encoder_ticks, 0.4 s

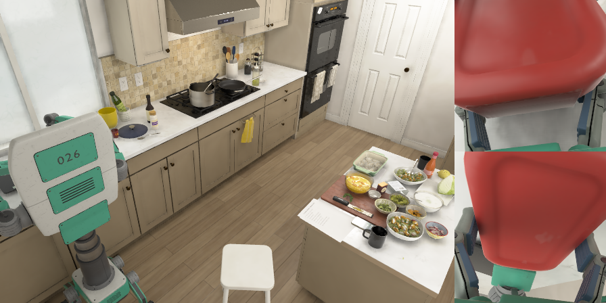R joints 106 18 82 51 122 92 -83, 644 -149 263, -10 30 -95, -89 -45 -5, 98. L joints 109 10 58 83 0 0 114, 630 -115 209, 41 -81 -42, -89 -45 0, 78. Torso joints 218. Base. Camera -1477 385 1427, 58 -61 -54, -73 -68 0
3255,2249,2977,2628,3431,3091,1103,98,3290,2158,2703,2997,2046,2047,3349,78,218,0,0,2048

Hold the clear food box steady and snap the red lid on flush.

3244,2243,2973,2615,3424,3085,1091,88,3289,2157,2703,2995,2046,2046,3349,73,218,0,0,2048
